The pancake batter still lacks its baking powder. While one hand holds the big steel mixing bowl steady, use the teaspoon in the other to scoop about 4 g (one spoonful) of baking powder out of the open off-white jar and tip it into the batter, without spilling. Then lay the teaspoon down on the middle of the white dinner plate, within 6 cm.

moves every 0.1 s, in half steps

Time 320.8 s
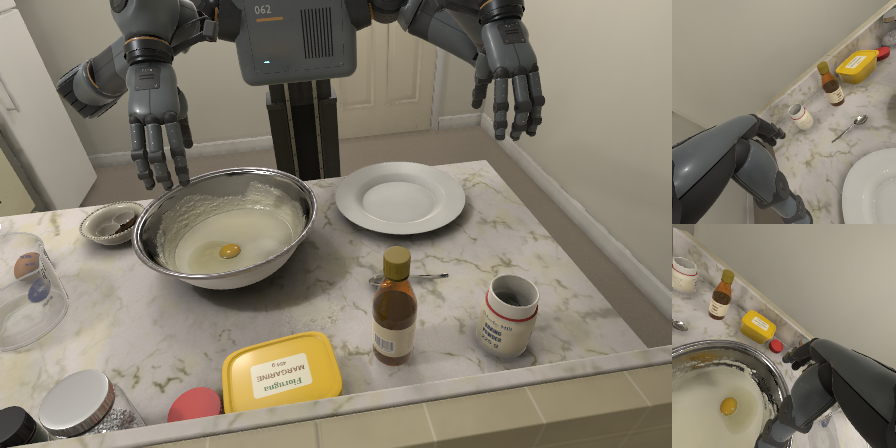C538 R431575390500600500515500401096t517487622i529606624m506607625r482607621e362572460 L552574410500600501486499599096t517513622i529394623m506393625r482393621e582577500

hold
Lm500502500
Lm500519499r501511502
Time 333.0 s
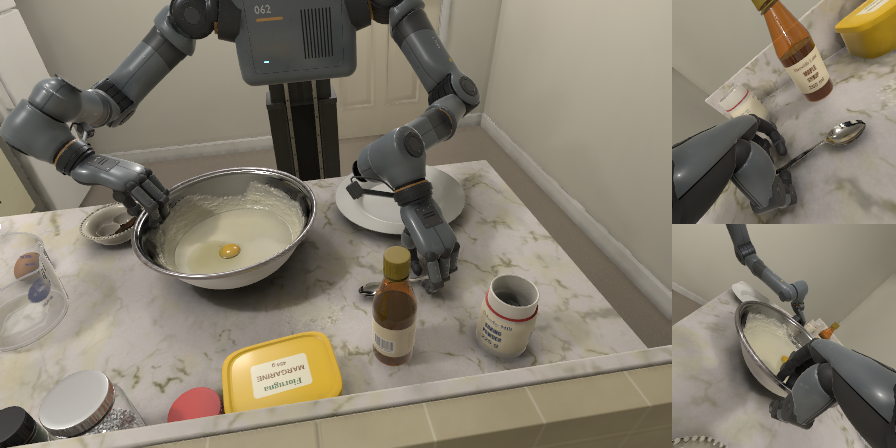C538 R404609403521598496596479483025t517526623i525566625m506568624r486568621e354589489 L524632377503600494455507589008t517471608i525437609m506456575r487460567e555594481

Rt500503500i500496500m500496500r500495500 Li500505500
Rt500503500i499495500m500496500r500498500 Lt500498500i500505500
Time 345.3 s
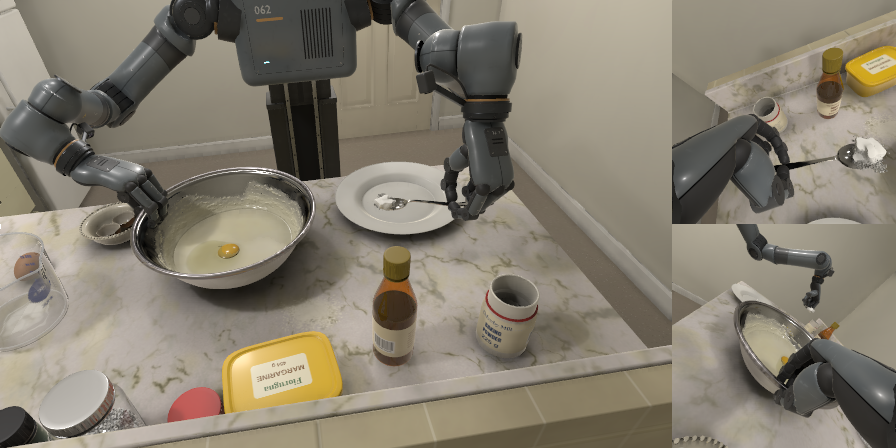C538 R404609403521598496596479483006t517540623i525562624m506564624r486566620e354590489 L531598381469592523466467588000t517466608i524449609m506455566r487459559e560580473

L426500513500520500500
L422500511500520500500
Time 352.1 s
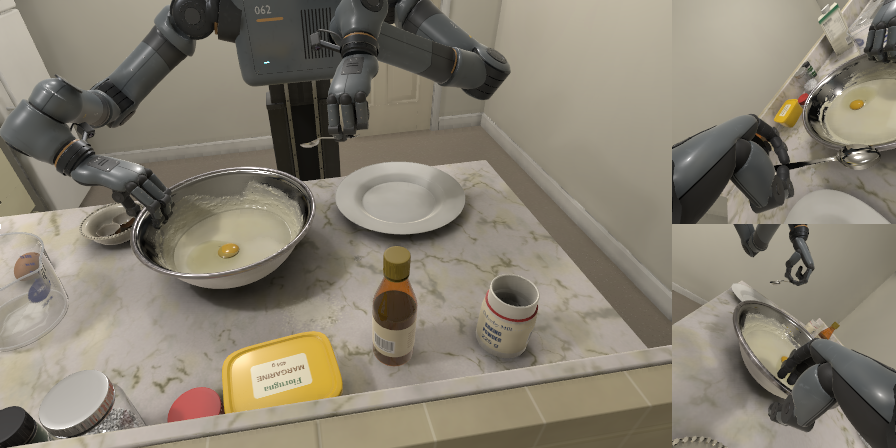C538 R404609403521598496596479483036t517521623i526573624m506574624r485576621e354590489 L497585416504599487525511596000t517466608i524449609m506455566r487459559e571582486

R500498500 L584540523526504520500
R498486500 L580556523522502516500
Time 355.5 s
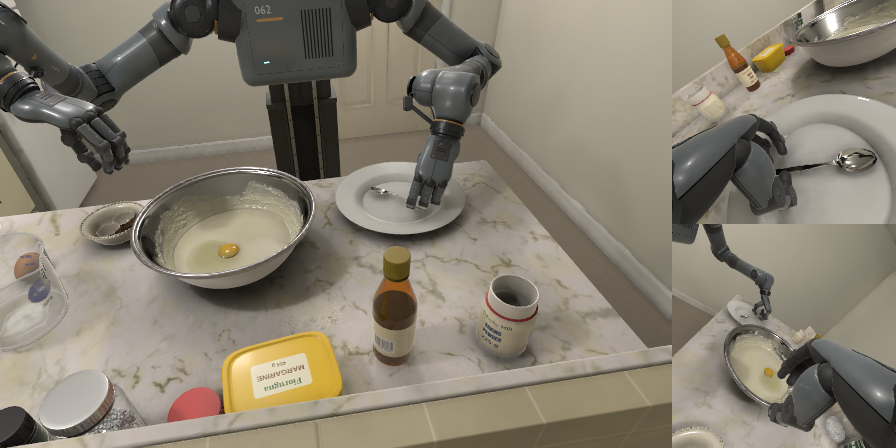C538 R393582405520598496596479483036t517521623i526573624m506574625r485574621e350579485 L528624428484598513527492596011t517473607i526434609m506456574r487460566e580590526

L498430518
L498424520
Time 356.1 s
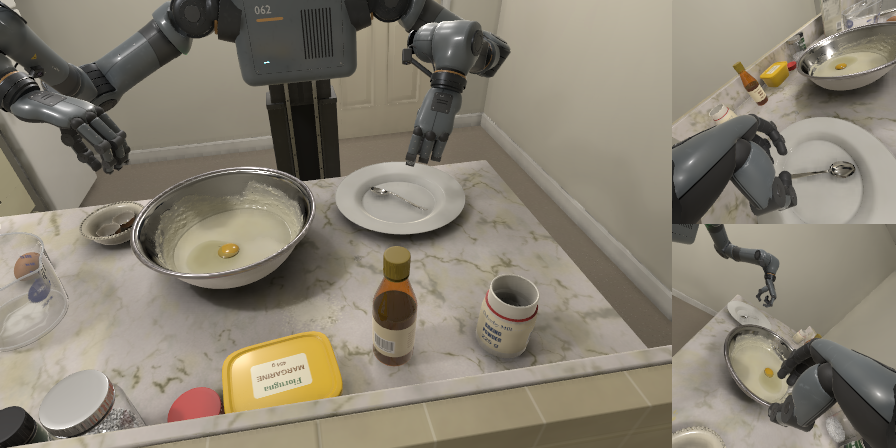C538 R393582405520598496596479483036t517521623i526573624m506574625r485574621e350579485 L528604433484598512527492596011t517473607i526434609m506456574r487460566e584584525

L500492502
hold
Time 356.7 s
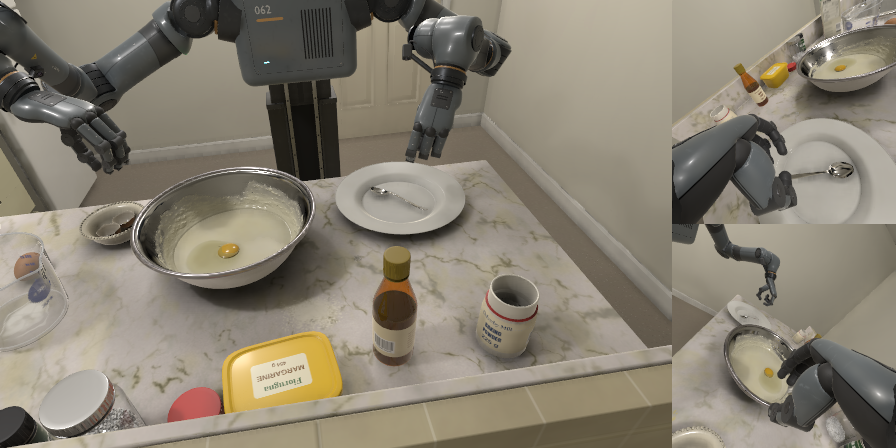C538 R393582405520598496596479483036t517521623i526573624m506574625r485574621e350579485 L528603433484598513527492596011t517473607i526434609m506456574r487460566e584583525

L498500498
hold
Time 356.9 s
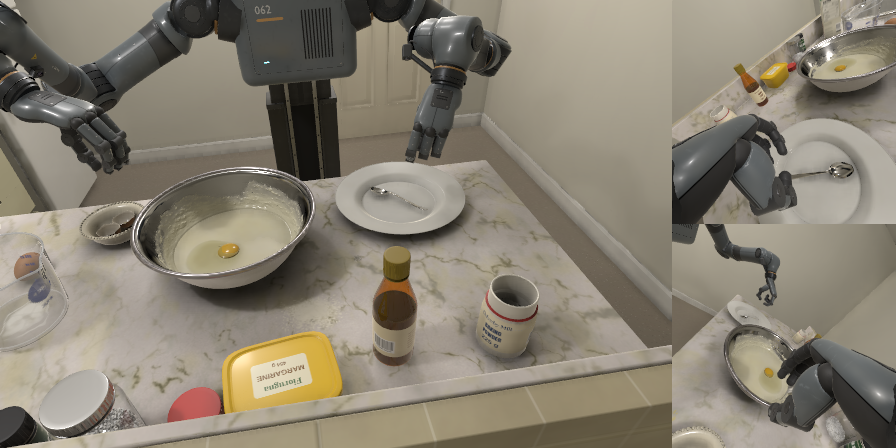C538 R393582405520598496596479483036t517521623i526573624m506574625r485574621e350579485 L527603433484598513527492596011t517473607i526434609m506456574r487460566e584583525

L500500500
hold
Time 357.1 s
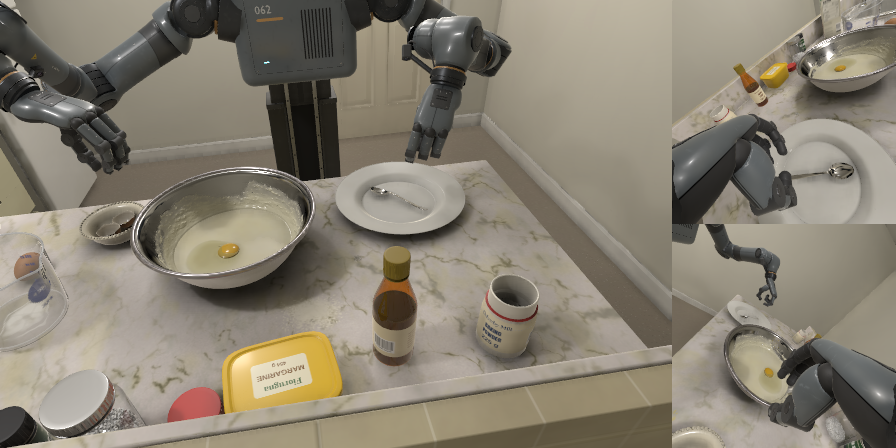C538 R393582405520598496596479483036t517521623i526573624m506574625r485574621e350579485 L527603433484598513527492596011t517473607i526434609m506456574r487460566e584583525

hold
hold
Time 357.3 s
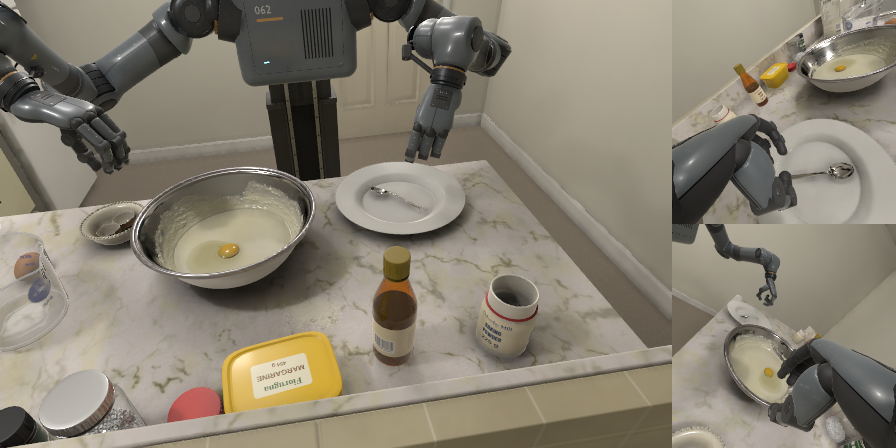C538 R393582405520598496596479483036t517521623i526573624m506574625r485574621e350579485 L527603433484598513527492596011t517473607i526434609m506456574r487460566e584583525

hold
hold
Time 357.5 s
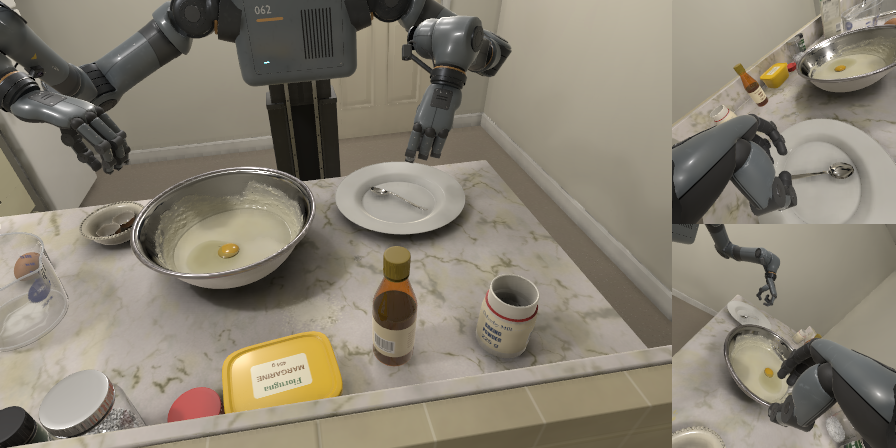C538 R393582405520598496596479483036t517521623i526573624m506574625r485574621e350579485 L527603433484598513527492596011t517473607i526434609m506456574r487460566e584583525

hold
hold
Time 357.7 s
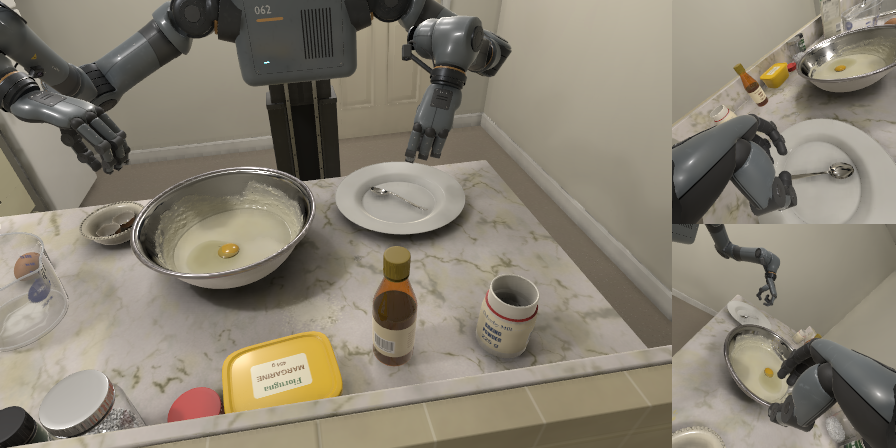C538 R393582405520598496596479483036t517521623i526573624m506574625r485574621e350579485 L527603433484598513527492596011t517473607i526434609m506456574r487460566e584583525

hold
hold
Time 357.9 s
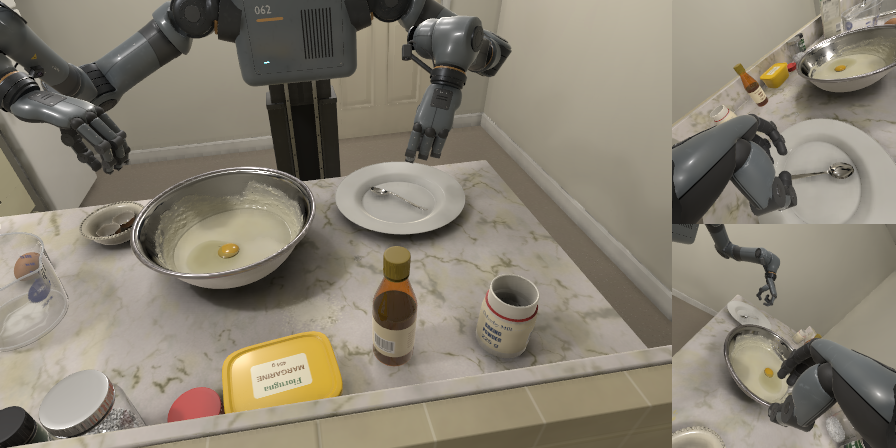C538 R393582405520598496596479483036t517521623i526573624m506574625r485574621e350579485 L527603433484598513527492596011t517473607i526434609m506456574r487460566e584583525

hold
hold
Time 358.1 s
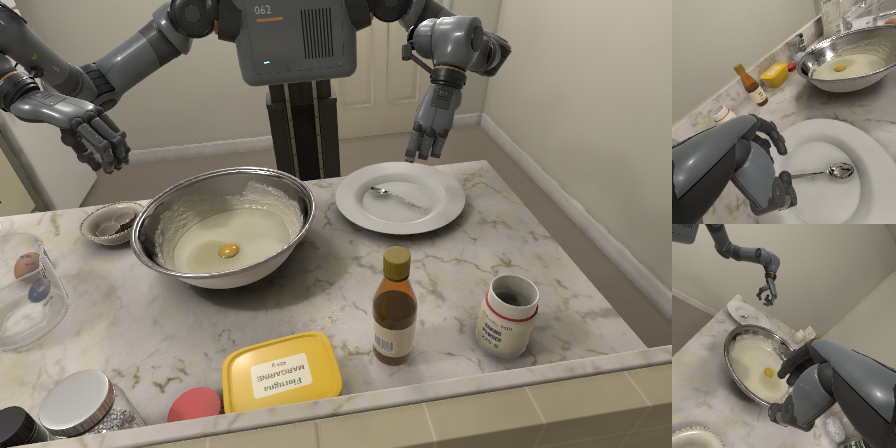C538 R393582405520598496596479483036t517521623i526573624m506574625r485574621e350579485 L527603433484598513527492596011t517473607i526434609m506456574r487460566e584583525

hold
hold
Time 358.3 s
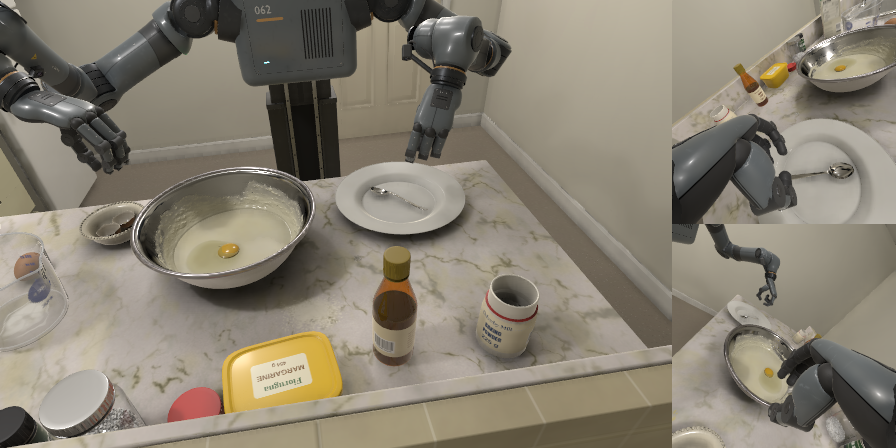C538 R393582405520598496596479483036t517521623i526573624m506574625r485574621e350579485 L527603433484598513527492596011t517473607i526434609m506456574r487460566e584583525

done
